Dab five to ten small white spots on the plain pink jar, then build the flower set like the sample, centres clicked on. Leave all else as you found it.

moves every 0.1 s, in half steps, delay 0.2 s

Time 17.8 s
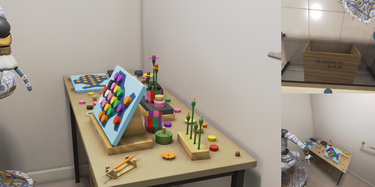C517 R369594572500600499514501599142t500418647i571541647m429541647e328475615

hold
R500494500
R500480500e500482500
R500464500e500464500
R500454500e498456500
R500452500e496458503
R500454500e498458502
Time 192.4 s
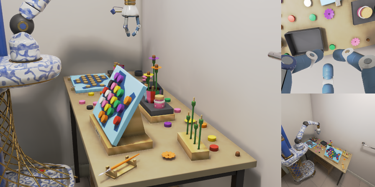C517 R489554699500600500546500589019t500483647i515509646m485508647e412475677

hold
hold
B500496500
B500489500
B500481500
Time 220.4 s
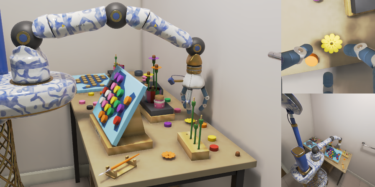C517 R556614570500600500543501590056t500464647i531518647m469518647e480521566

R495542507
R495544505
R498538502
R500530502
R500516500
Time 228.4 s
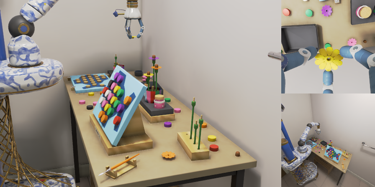C517 R489557708500600500539500592043t500472647i525515647m474515646e422482664

R448500592
R448500594
R450500592
R450502592500500500500
R450512590
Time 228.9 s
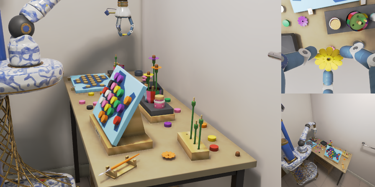C517 R477557732500600500539500592043t500472647i525515647m474515646e418486674

R453528587
R465556567
R474576548
R485570526
R495552509
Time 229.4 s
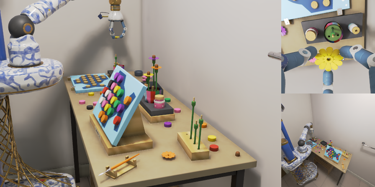C517 R464569755500600500539500592043t500472647i525515647m474515646e415501690

R498528500
hold
R500500500
hold
R502504498
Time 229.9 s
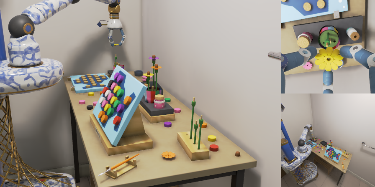C517 R463576756500600500539500592043t500472647i525515647m474515646e415503691

R504520497
R506540497
R506546497
R504538497
R502528498
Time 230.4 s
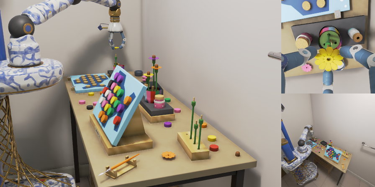C517 R465583756500600500539500592043t500472647i525515647m474515646e417505691

R502522498
R502518500
R500518500
R500520500
R500518500
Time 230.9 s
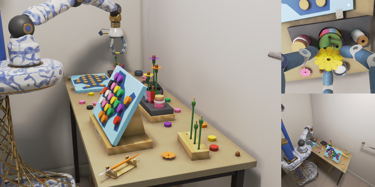C517 R465589755500600500539500592043t500472647i525515647m474515646e417507692

R500510500
hold
hold
hold
Rt500501500i498499500m502499500
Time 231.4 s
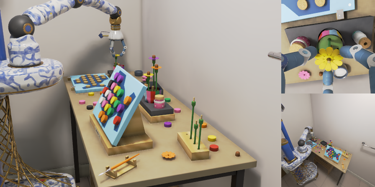C517 R465593755500600500539500592043t500472647i525515647m474515646e418509692

Rt500501500i499500500m501500500
Rt500499500i501501500m499500500
Rt500498500i502501500m499501500
Rt500497500i502501500m498501500
Rt500497500i503501500m497502500
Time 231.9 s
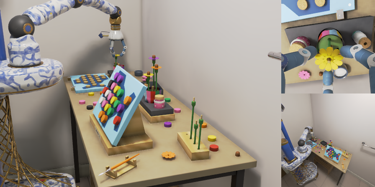C517 R465593755500600500539500592045t500470647i526515647m473516647e418509692

Rt500495500i503502500
hold
hold
hold
hold
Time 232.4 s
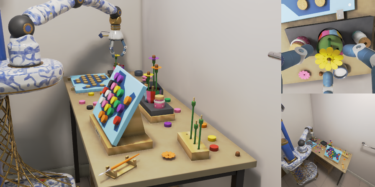C517 R465593755500600500539500592054t500465647i530517647m470517647e418509692

hold
R501476496
R502454488498502502500t500504500i497498500m503498500
R506458455498510502500t500509500i492495500m508495500
R511476420500520500500t500513500i489493500m511494500
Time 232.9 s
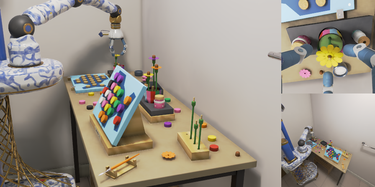C517 R465588754500600500539500592053t500465647i530517647m470517647e418506691

R514494399500524500500t500502499i497498499m503499499
R514512393500524500500t500504499i495497498m505497498
R514522395498524500500t500504500i496498500m504498500
R514522397498524500500t500505499i495497499m504497499
R514522397498524500500
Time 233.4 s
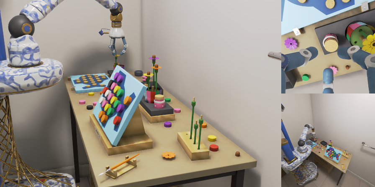C517 R469588729500600500557500582033t500475646i521512646m479512646e417488677

R514522397498524500500t500501500i499500500m501499500e501474465
R514522397500524500500t500502500i498499500m502499500e503478465
R516522397500524500500t500500501i501500501m500500501
R516522397498524500500t500501500i498499500m502499500
R514522397498524500500t500500501i501501501m500500501
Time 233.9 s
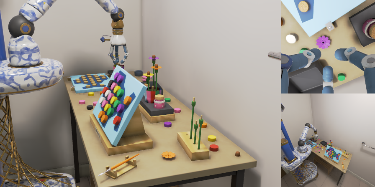C517 R472593703500600501573500568025t500479646i517510646m482510646e418481668

R514522399500524500500
R514522397500524500500
R514522397498522500500i501500500
R514522397498522500500
R514522397500524500500
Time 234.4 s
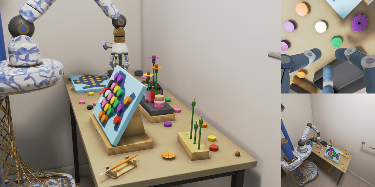C517 R476600675500600500587500550026t500479647i518511647m482510647e422479657

R514522399500524500500
R514522399500524500500
R516522397500524500500
R514522397500524500500
R514522397498524500500
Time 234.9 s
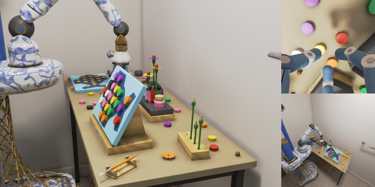C517 R480606646500600501596500529026t500479647i518510647m482510647e428480645

R514522399498524500500
R515522403500524500500
R511518422500518500500
R508512444500512498500
R502506473
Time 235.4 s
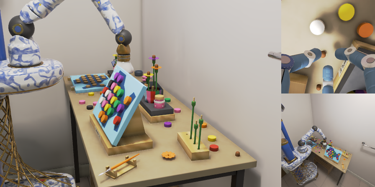C517 R484612619499600501600501507026t500479647i518510647m482510647e434485631

R501500492498502500500
hold
hold
R500520498
R502542498
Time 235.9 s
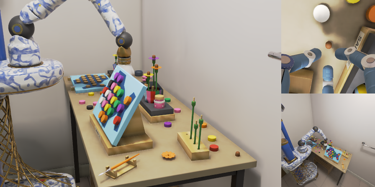C517 R484613613499600500600501503026t500479647i518510647m482510647e436487628

R502550498
R500546500
R500540500
R500534500
R500520498
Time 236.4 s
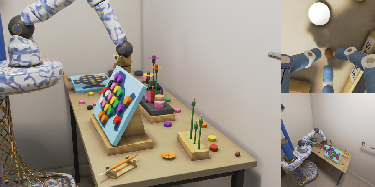C517 R485624613499600500600501503026t500479647i518510647m482510647e440494627

hold
R498504500m499501500
hold
hold
R500502500
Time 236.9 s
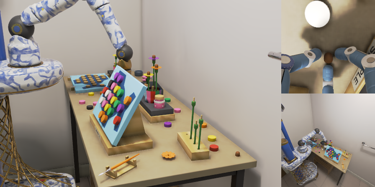C517 R485627613500600500600500503025t500480647i519510646m482510646e442497626

R500500500t500503500i498499501m501500501
Rt500505500i496498501m503498501
Rt500506500i496498500m504498500
R498502500500500500500t500506500i494497500m505497500
Rt500505500i494497500m505497500
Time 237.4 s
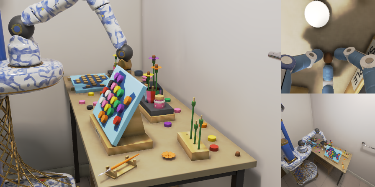C517 R485627613500600500600500503019t500484647i516509647m484509647e442497626

Rt500506500i495497500m505498500
Rt500501500i499499500m505497500
Rt500504498i495497498m504498498
Rt500508495i489493493m510494494
Rt500513493i482490489m515491490
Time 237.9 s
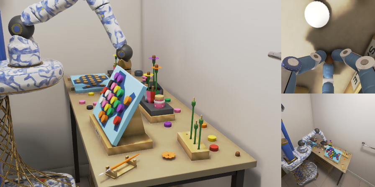C517 R485627613500600500600500503012t500488648i513508648m488507648e442497626

Rt500513493i482490489m516490490
Rm516491490
hold
hold
R499476504
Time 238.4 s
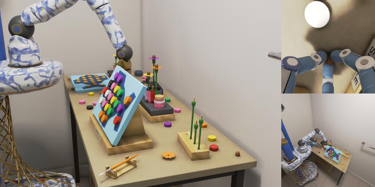C517 R485627613500600500600500503009t500489646i512506646m489506646e442497626

R496450515
R492440544
R490444574
R487454595
R486466601
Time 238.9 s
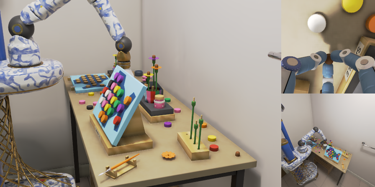C517 R483616622500600500600500503009t500489646i512506646m489506646e436488633

R486472603
R486474605e473484566
R484474605
R484474603
R486474601
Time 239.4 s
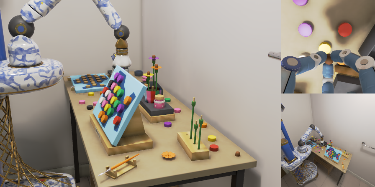C517 R480608648500600500600500503009t500489646i512506646m489506646e430483647

R486474603
R486474603
R486472605
R486472603
R484474603
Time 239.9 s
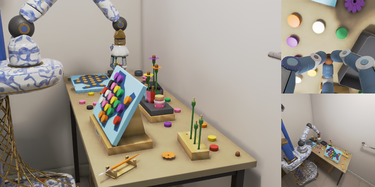C517 R476601676500600500600500503009t500489646i512506646m489506646e422480661

R486474603
R486474603
R486474601500498500500
R486474601
R486474605
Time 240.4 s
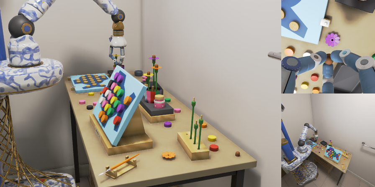C517 R472594705500600500600500503009t500489646i512506646m489506646e415482673

R486474603
R486474603
R486474601
R486474601
R487476597
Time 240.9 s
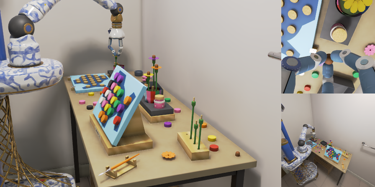C517 R468586734500600500600500504009t500489646i512506646m489506646e412490684

R491480578
R494486557
R496492529
hold
hold
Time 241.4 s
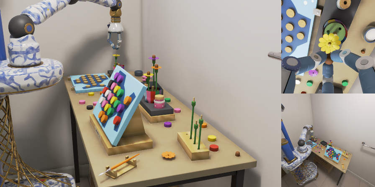C517 R465581755500600500600500504009t500489646i512506646m489506646e412505695

hold
R500516502
R498530502
R498528502
R498520502i484492490
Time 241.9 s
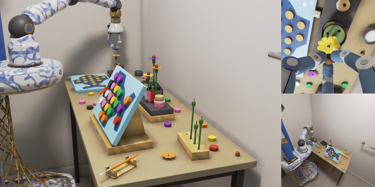C517 R465584755500600500600500504009t500489646i512506646m489506646e412506695

R498518500
R498518500
R500516500
R500514500
hold
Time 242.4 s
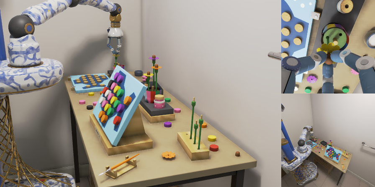C517 R465589755500600500600500504009t500489646i511507646m489506646e412508696

hold
hold
Rt500510495i488493493m513493492
Rt500503499i496498498m504498498
Rt500499500i501500500m499500500
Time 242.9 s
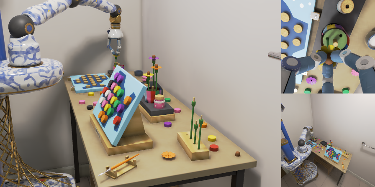C517 R465591756500600501600500504009t500489646i511507646m489506646e413508696

Rt500499500i501501500m499500500
Rt500498500i501501500m499501500
Rt500498500i502501500m498501500
Rt500496500i503501500m497502500
hold
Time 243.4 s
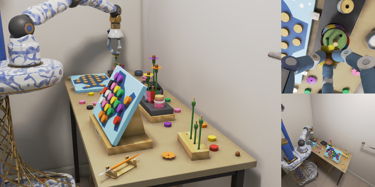C517 R465591756500600501600500504014t500487647i513508647m487507647e413508696

Rt500497500i501500500m499501500
hold
Rt500499500
hold
hold
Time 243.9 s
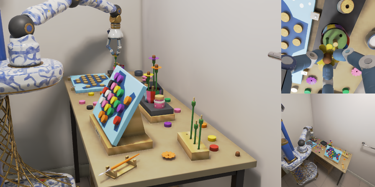C517 R465591756500600501600500504020t500483647i516509647m484509647e413508696

R498484498
R496470499t500503500i497499500m503498500
R498476498t500505500i495498500m505497500
Rt500505500
Rt500505500i495497500m505497500
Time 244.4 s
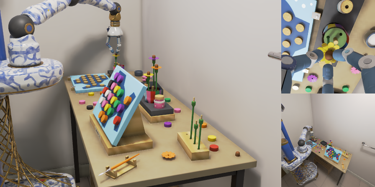C517 R464586755500600501600500504015t500485647i514508647m486508647e412506695

Rt500505500i495497500m505497500
Rt500505500i495497500m505497500
Rt500505500i495497500m506497500
Rt500502499i499499499m502499499
Rt500508496i490494494m511494494
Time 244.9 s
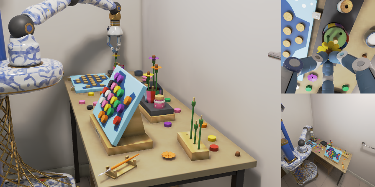C517 R464587755500600501600500504001t500492647i507505647m492504648e412506695

R500508500t500505498i494496497m507496496
R500516500t500505498
R500520500
R498522498t500507497i492495495m509495495
R498522500
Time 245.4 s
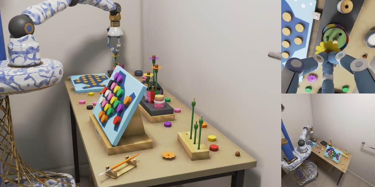C517 R464588755500600501600500504000t500493647i507504647m494503647e412507695

R500520500498500500500
hold
hold
hold
R498498500
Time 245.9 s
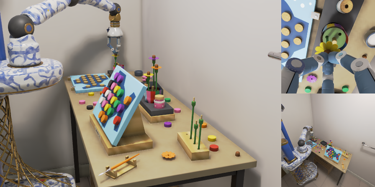C517 R464588755501600501600499504000t500493647i507504647m494503647e412507696

R499476496t500506497
R503450477t500501498i496498497m504498497
R506434453t500492499i505503499m495503499
R506444428500498500500t500487500i511506500m489507500
R510458410t500488500i511506500m489507500e482422454
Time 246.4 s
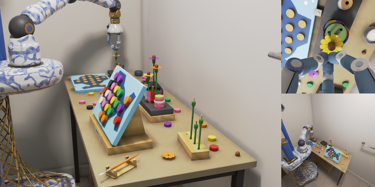C517 R465581752500600500600500504000t500492647i507504647m494504647e411503694

R510468400
R512474397498498502500t500497500
R512476399
R510476400498498500500
R510476400
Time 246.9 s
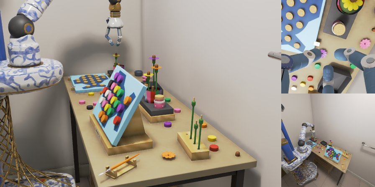C517 R467571727500600501600500506025t500479646i517510646m482510647e407483680

R512478397500498500500
R512478399
R510478400498498500500
R510478400498496500500
R512476397
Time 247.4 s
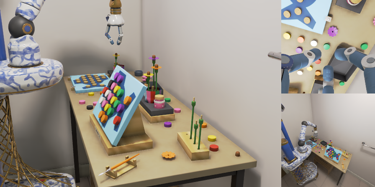C517 R471565696501600501600499507026t500479647i518510646m482511647e404469663

R512476399
R511478406498498502500
R508484426
R507488447
R504494473
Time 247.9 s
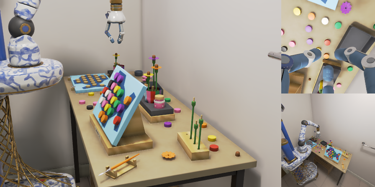C517 R473559672500600501600500510026t500479647i518510646m482511647e402464652

R501498492
hold
hold
B500498500
B500493500
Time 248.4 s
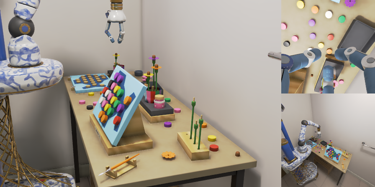C517 R474558667500600500600500510026t500479647i518510646m482511647e401463650

B500486500
B500478500
B500470500
B500464500
B500458500
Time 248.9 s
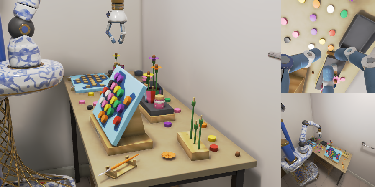C517 R476558658500600500600500510026t500479647i518510646m482511647e404463641

B500453500
B500448500
B500446500
B499443500
B499441500
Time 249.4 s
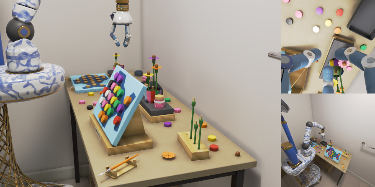C517 R484558633500600500600500510026t500479647i518510646m482511647e412463616

B500441500
B500442500
B500443500
B500446500
B500450500
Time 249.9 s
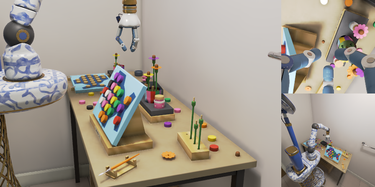C517 R494558602500600500600500510026t500479647i518510646m482511647e421463585

B500455500
B500460500
B500467500
B500473500
B500480500
